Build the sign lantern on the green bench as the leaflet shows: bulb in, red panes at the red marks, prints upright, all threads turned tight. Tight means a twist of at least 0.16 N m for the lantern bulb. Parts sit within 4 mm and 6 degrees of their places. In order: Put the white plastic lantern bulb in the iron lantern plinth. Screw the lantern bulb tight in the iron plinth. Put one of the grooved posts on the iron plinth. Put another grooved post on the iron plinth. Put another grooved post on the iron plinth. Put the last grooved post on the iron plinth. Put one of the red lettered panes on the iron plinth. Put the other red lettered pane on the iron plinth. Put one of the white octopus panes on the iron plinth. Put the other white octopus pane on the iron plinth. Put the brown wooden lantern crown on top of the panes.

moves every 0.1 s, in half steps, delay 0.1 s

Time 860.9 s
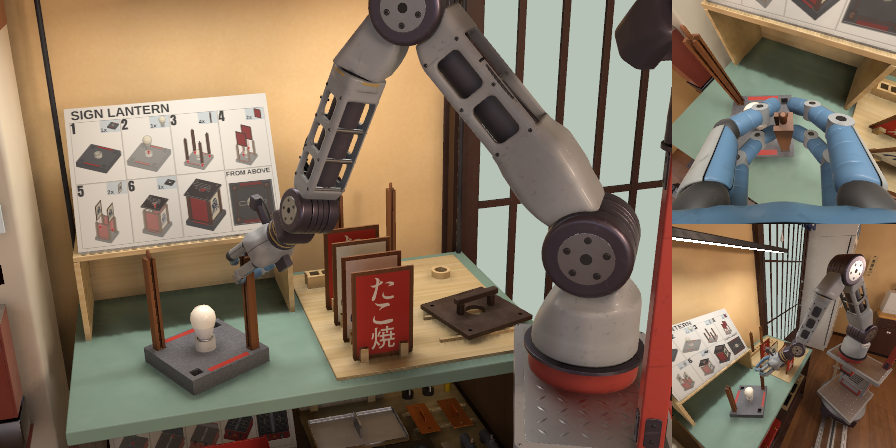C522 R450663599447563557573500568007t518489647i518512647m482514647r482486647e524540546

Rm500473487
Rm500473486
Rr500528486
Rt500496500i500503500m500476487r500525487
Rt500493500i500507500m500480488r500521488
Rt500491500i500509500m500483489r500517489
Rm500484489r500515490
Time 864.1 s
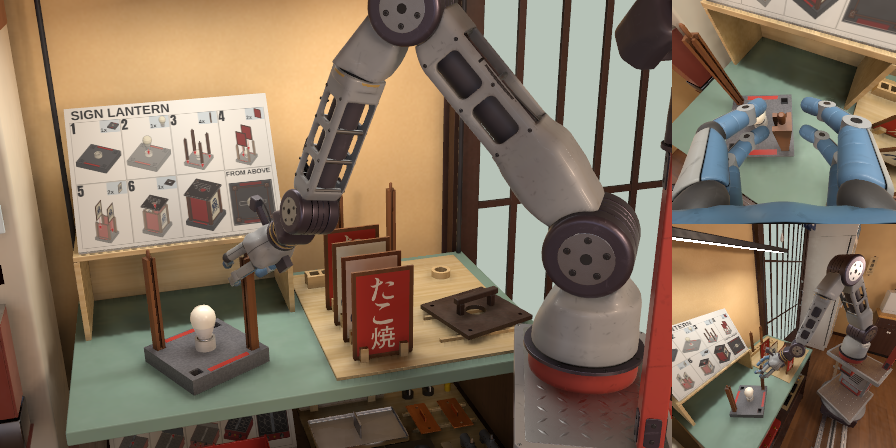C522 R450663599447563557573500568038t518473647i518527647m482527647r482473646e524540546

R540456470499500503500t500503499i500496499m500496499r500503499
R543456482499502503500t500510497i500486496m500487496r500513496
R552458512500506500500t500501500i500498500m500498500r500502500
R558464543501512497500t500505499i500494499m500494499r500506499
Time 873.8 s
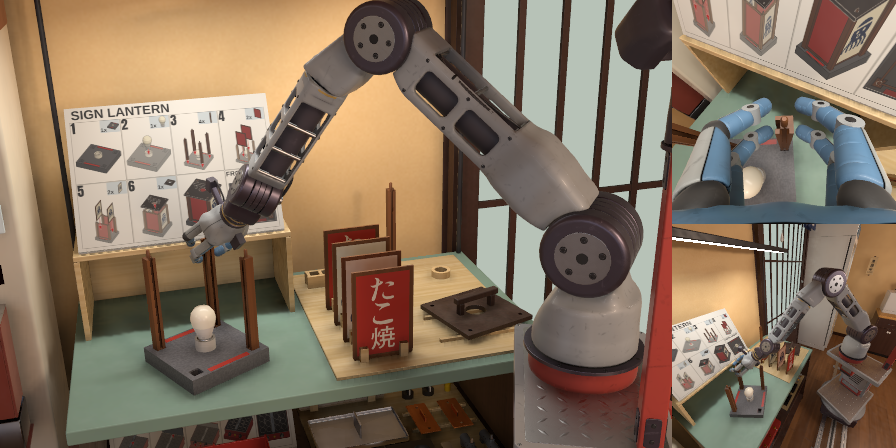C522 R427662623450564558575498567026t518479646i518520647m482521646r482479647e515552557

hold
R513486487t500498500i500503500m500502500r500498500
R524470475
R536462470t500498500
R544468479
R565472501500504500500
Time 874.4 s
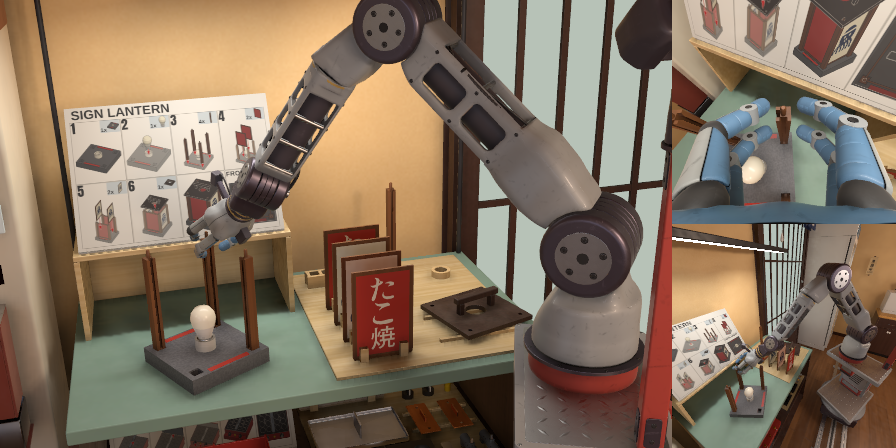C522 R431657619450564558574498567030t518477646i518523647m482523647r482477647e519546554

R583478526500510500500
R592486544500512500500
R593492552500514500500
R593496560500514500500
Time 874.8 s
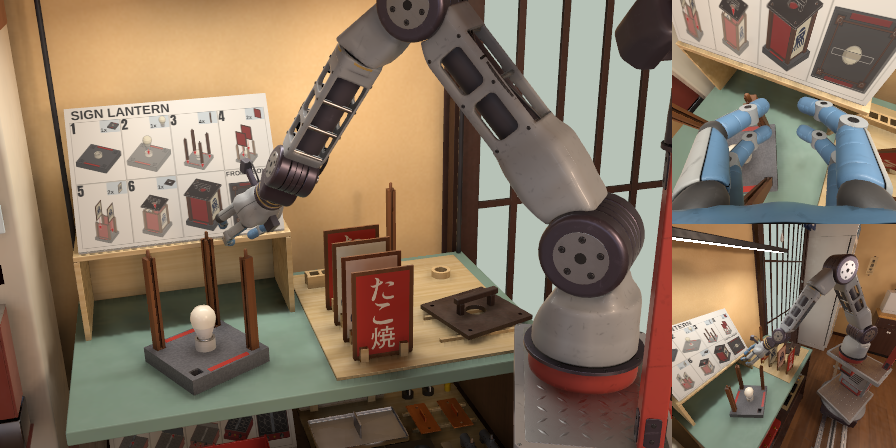C522 R447652623452564560578498563031t518477646i518523647m482523647r482477647e529539554

R592496562500514500500
R591498565500514500500
R589500565500516500500
R588500567500516500500
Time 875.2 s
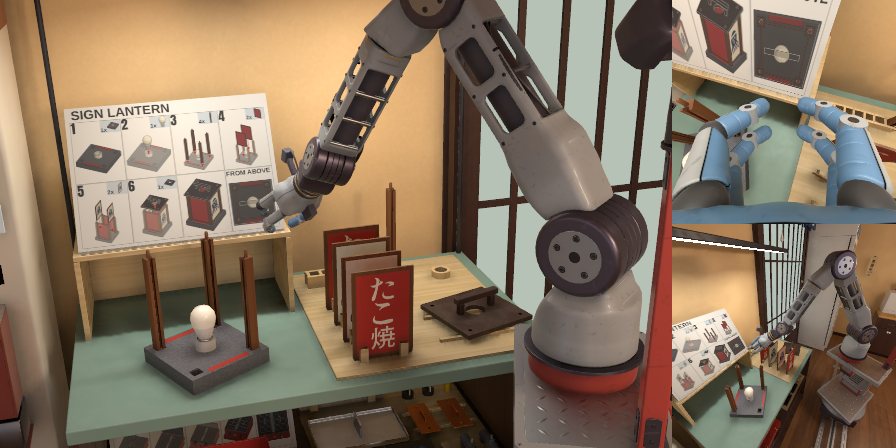C522 R464651634457564564583499556031t518477646i518523647m482523647r482477647e537536559

R588500567500514500500
R588502567500514500500
R588502567502514499500
R586502568502514499500
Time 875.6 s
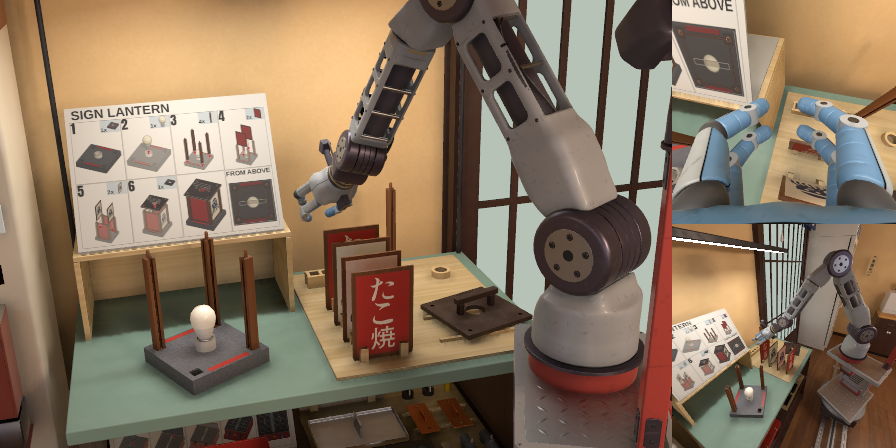C522 R482651648464564568588499547031t518477646i518523647m482523647r482477647e544535565

R585502569500516500500
R585502569500516500500
R586502571500514500500
R586502571500514500500
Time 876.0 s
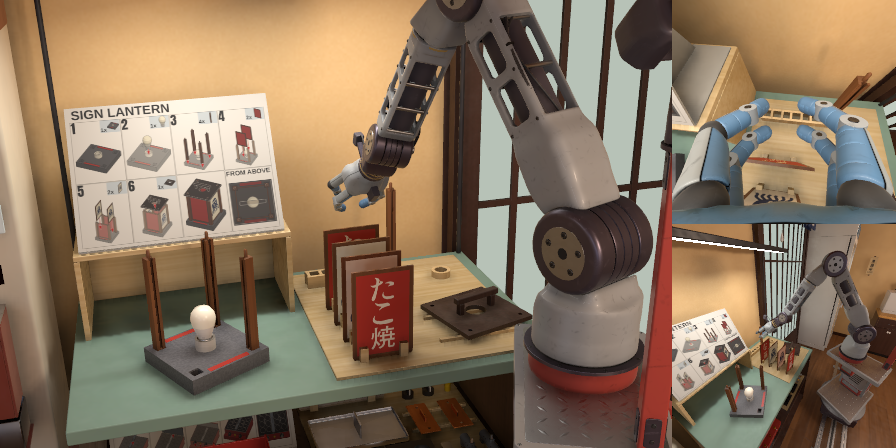C522 R502652664472564572593499537031t518477646i518523647m482523647r482477647e551536572

R583504571500514500500
R574506564500514500500
R562506560500512500500
R538508545
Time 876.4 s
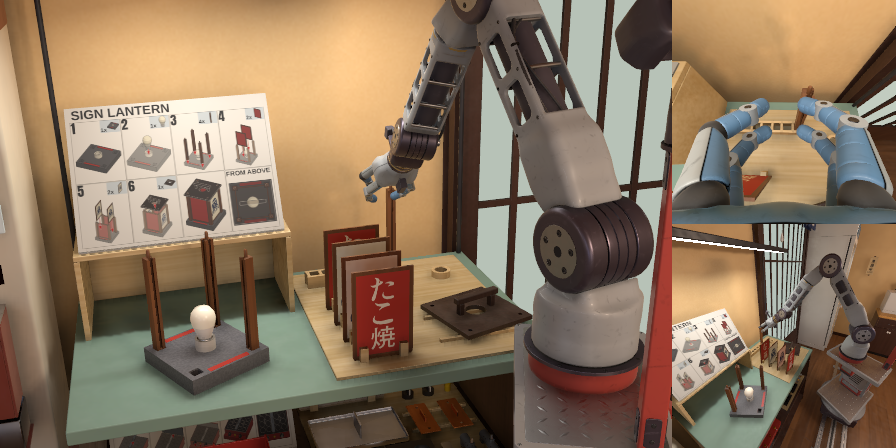C522 R519652678479564574596500528031t518477646i518523647m482523647r482477647e558538579

R516512528
R501510513
hold
hold
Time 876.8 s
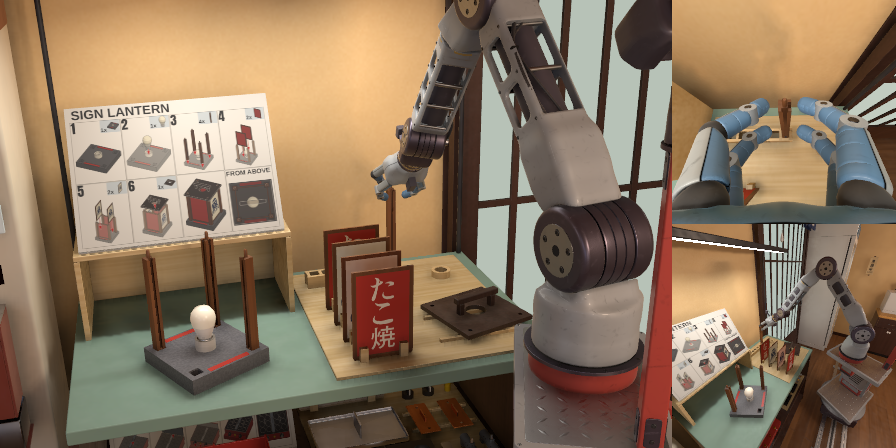C522 R524654685481564575597500525031t518477646i518523647m482523647r482477647e559541583

hold
R499510513
R496520524502500499500
R494526532
R493524530t500501500i500498500m500498500r500502500
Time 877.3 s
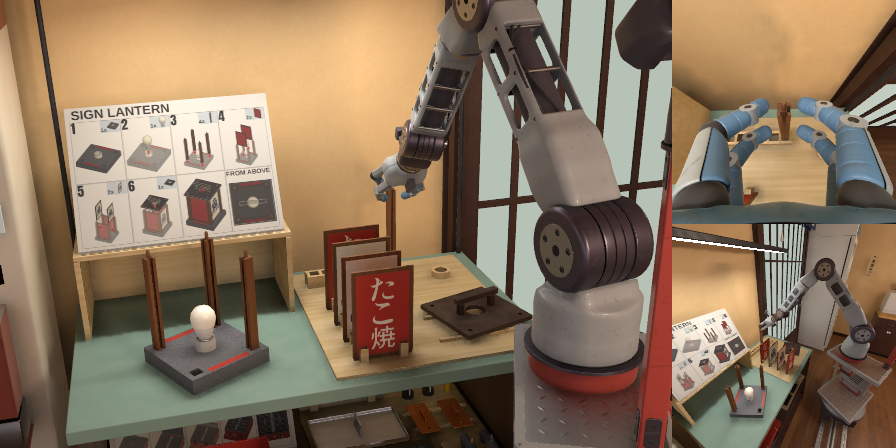C522 R524656687481564575597500525031t518477646i518523647m482523647r482477647e558543586

R493524530t500505500i500495500m500495500r500505500
R494522525t500508500i500491500m500492500r500509500
R498512515t500510500i500490500m500490500r500507500
Rt500505500i500495500m500495500r500505500
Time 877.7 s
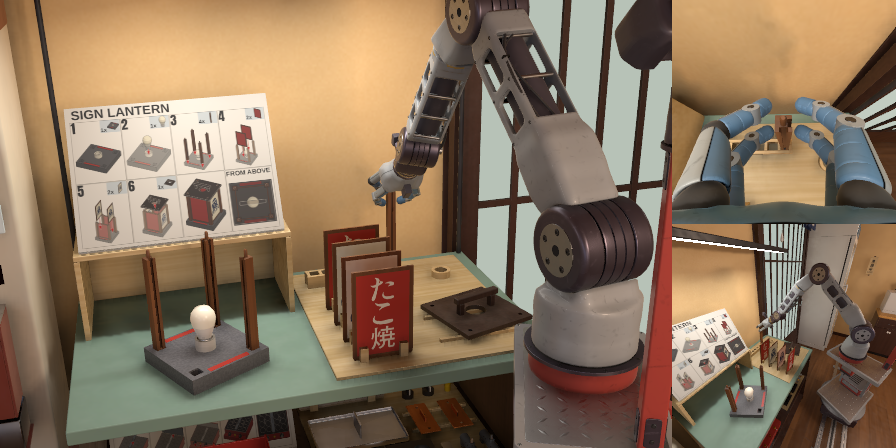C522 R522661694481563575597499525022t518481646i518519647m482519647r482481647e557549591

Rt500504500i500496500m500498500r500502500
Rt500504498i500493497m500492497r500509497
Rt500510495i500483492m500482492r500519492
Rt500514492i500478488m500475487r500526487
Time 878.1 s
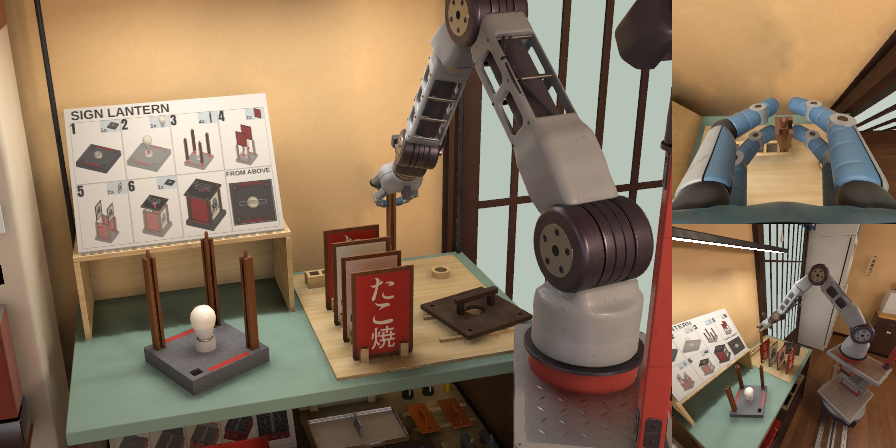C522 R522662694481563575597499525008t518488646i518512646m482515647r482484647e557549591

Rt500510495i500484492m500476488r500524488
Rt500503499i500495498m500485494r500515494
Rt500495502i500506502m500495498r500505498
Rt500494502i500507503m500496499r500504499
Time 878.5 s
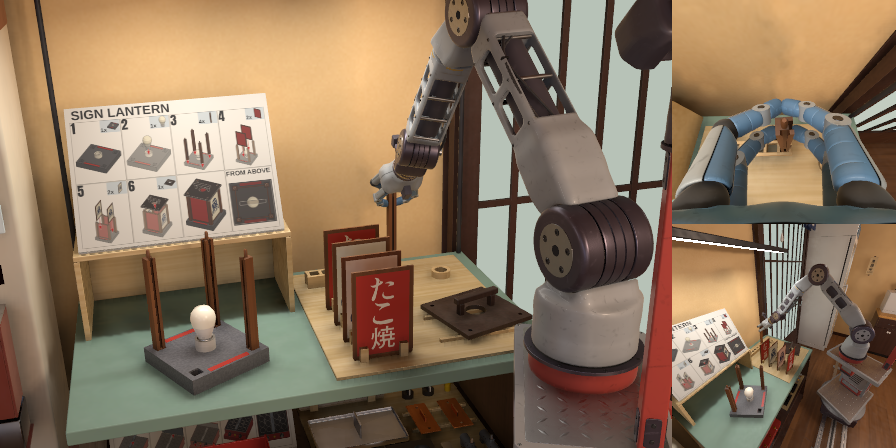C522 R522662694481563575597499525000t518492644i518504643m482514646r482486646e557549591

R498496501i500506502
R498476501t500505498i500494497m500486494r500514494
R499450498t500515493i500480489m500474487r500526487
R497432495502496499500t500520489i500473483m500466480r500534480
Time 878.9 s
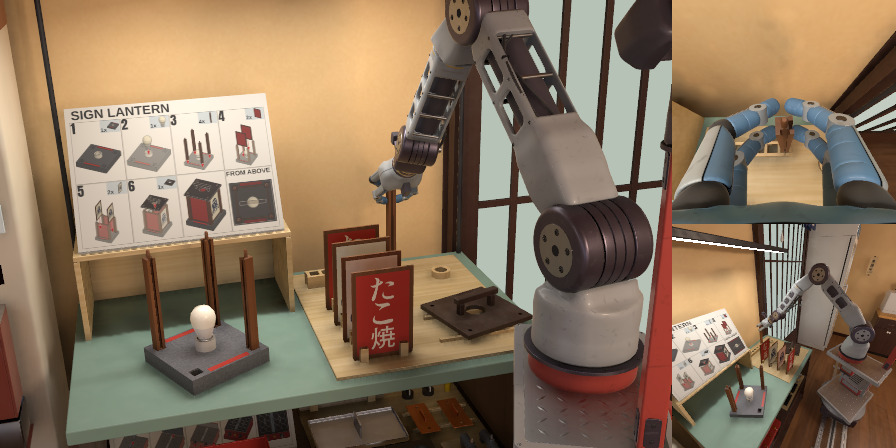C522 R522659695481563575597499525000t518491644i518506643m482514646r482486646e557548591

R490424492501492497500t500513493i500482489m500470484r500530484
R468420480501486494500t500505497i500492496m500479490r500521490
R448418467500478493500t500498500i500502501m500489496r500511496
R432426453499472491500t500493502i500509504m500497499r500504499
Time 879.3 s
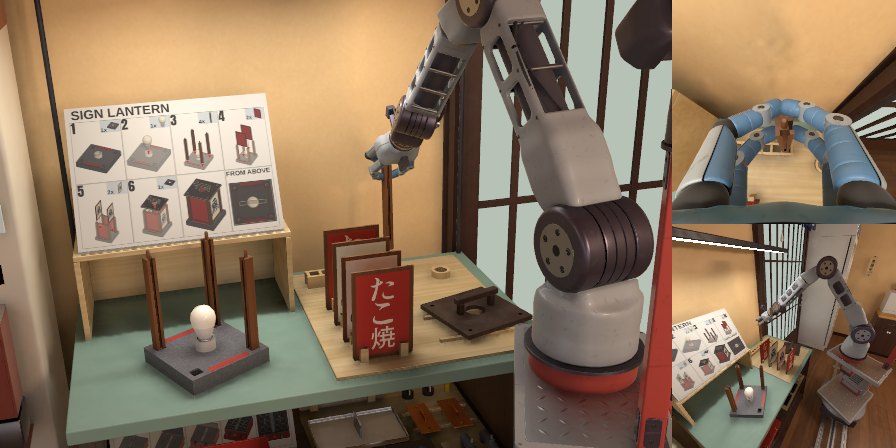C522 R518643692478563574595496532000t518492643i518503642m482514646r482486646e559540582

R428432446499470491500m500496499r500504499
R419442440499470491500t500499500i500501500m500490496r500510496
R419448440499468491500t500512495i500484492m500477489r500523489
R422456441497468492500t500521489i500472483m500466480r500534480
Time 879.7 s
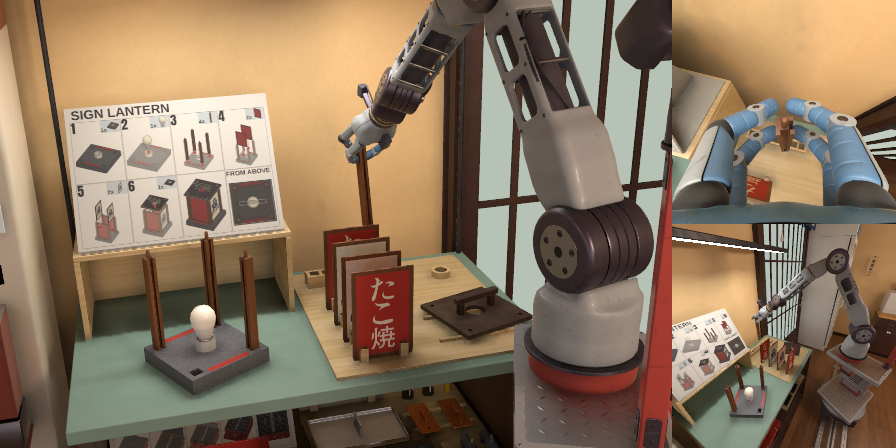C522 R502630680466565568585490551005t518488644i518509644m482515646r482486646e559533571

R427460442498470494500t500517491i500477486
R427464437500468496500t500511494i500484491m500471485r500529485
R424464432500464496500t500504498i500494497m500480491r500520491
R421466427500462496500t500497501i500503501m500490496r500510496
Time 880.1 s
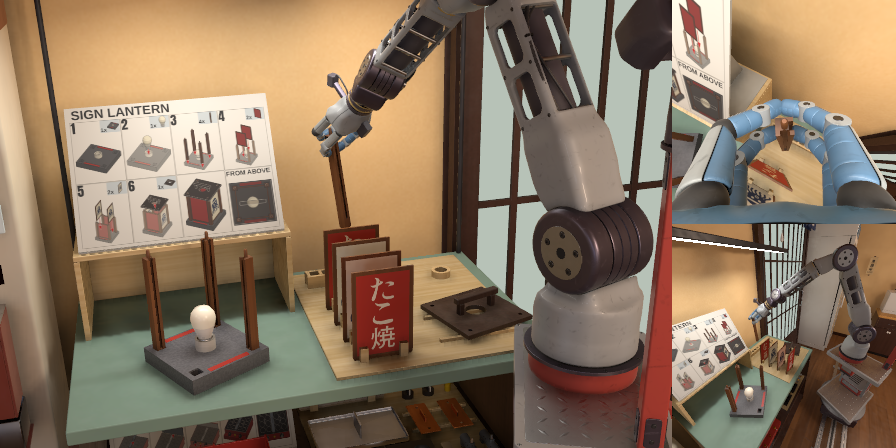C522 R487622667455567559571487569000t518493643i518503641m482514646r482486646e558529564

R421470425498462494500t500493503i500510504m500496499r500503499
R421478420497462495500t500493502m500496499r500504499
R422480419498460497500t500501500i500499500m500489496r500511496
R426484417499460498500t500513494i500483491m500476489r500524489
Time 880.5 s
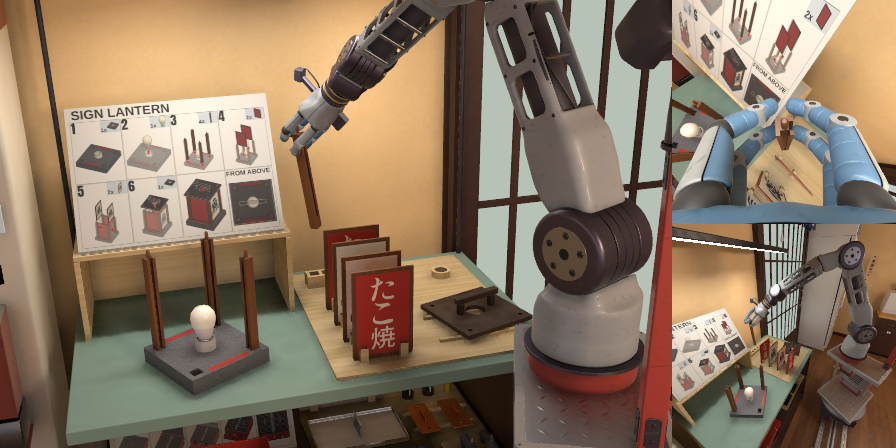C522 R471617650444570545550485586009t518486645i518511645m482515646r482485646e557527558

R430490416499460498500t500521489i500472483m500466480r500534480
R432496415499460498500i500478487m500467481
R434500414499458498500t500508497i500489495m500475488r500525488
R438506414497458499500t500501500i500499500m500485494r500515494
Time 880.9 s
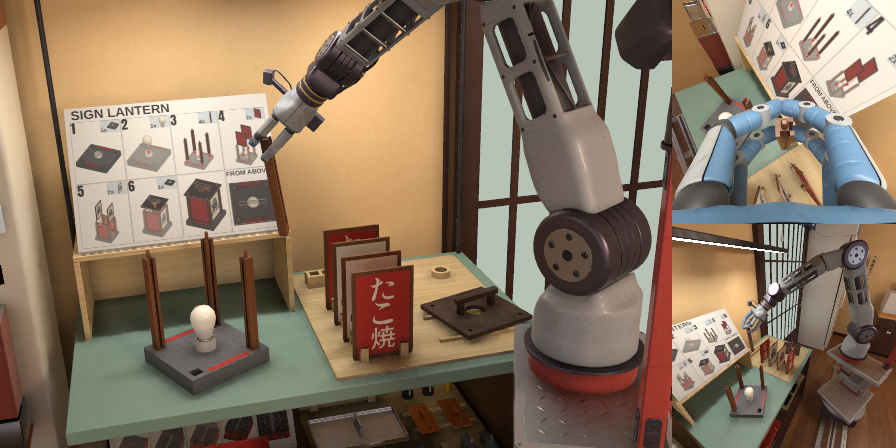C522 R457615635436571529527485595000t518493642i518503641m482514646r482486646e554527554

R441510412497460499500t500493503i500508504m500495499r500505499
R444516412497460499500t500493502i500510504m500496499r500504499
R446520411496460500500i500508503
R449528412494460502500t500507497i500490495m500482492r500518492
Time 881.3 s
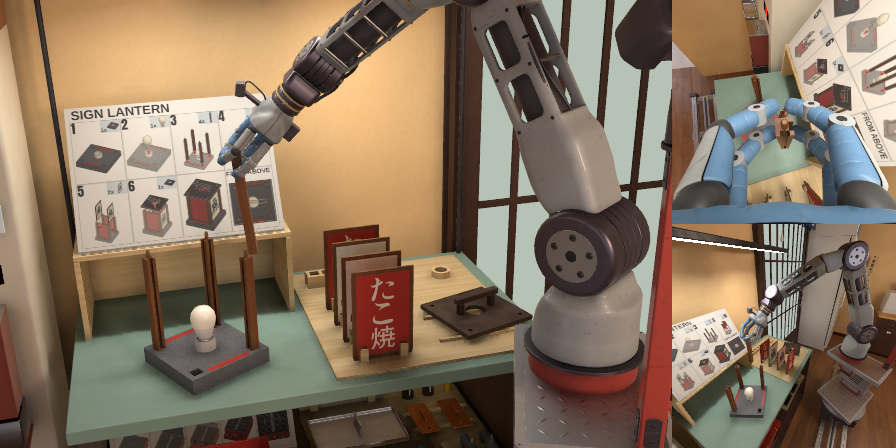C522 R445617616431572509498486599006t518487645i518509644m482515647r482485647e550528553

R452534410494460502500t500518491i500475486m500470484r500530484
R456542412494460502500t500520489i500473483m500466480r500534480
R459550413492460503500t500511494i500485491m500471484r500529484
R459560417490462504500t500504499i500494498m500480491r500520491
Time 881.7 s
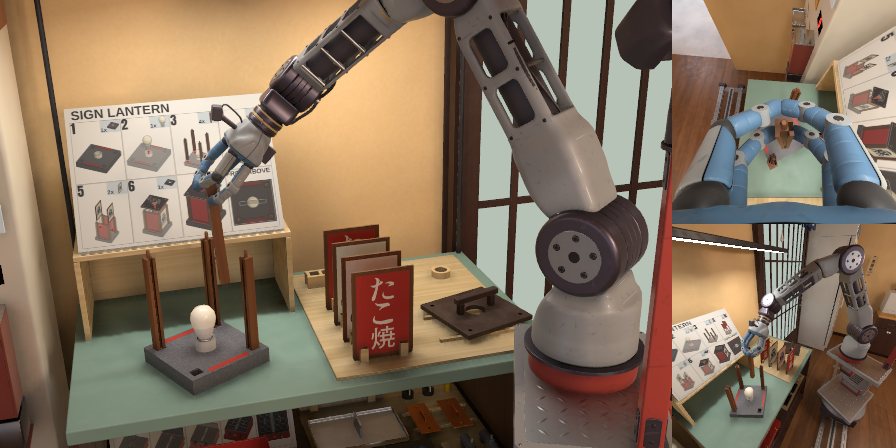C522 R434625594432571484467490594000t518493642i518503641m482513646r482486646e542532554

R461568420489462505500t500497501i500504502m500490496r500510496
R465580430489464505500t500492503i500510504m500497499r500504499
R472590444487468506500
R482586464488476503500t500501500i500499500m500489496r500511496
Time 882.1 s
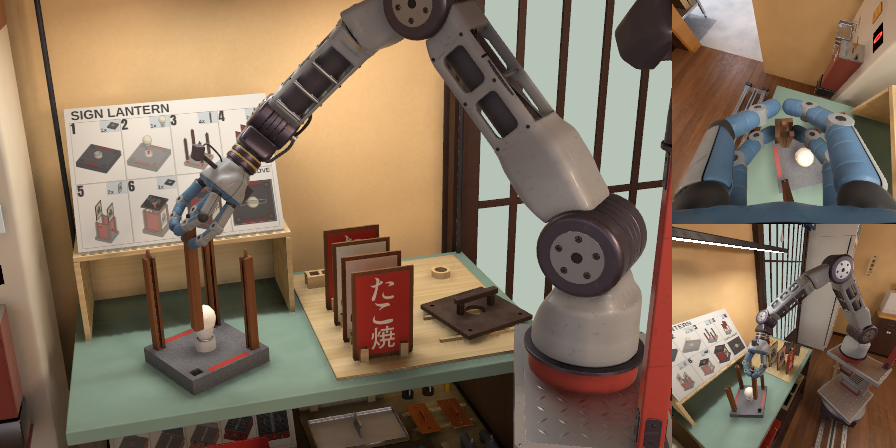C522 R426640578437567462444495583005t518487644i518509644m482515646r482485646e530540558

R492568484492486503500t500514494i500483491m500476488r500524488
R497540495497494502500t500521489i500472483m500466480r500534480
R500520500i500478487m500467481
R500506500t500507497i500489495m500476489r500525488
